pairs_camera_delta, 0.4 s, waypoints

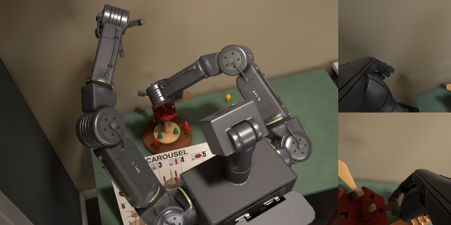R 8 -44 1522, 7 54 84, 45 -77 46, 0, tips 1 32 102, 15 45 104, 6 38 53, -8 36 47, -18 35 43. L -168 -212 1226, 6 59 80, 48 69 -54, 81, tips 13 10 103, 18 -89 104, 3 -90 105, -11 -90 102, -24 -88 86. Base. Camera 1439, -6 -59 -80

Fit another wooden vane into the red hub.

R: position x=-2 y=-1 z=+1 rotation rx=+3.8 ry=+12.6 rz=+16.1 thumb thumb_x=+13 thumb_y=+16 thumb_z=-5 index index_x=+2 index_y=-14 index_z=-6 middle middle_x=+0 middle_y=+0 middle_z=+0 ring ring_x=+0 ring_y=+0 ring_z=+0 little little_x=+0 little_y=+0 little_z=+0 | L: position x=+0 y=+0 z=+0 | base forward=+0 left=+0 turn_left=+0.0
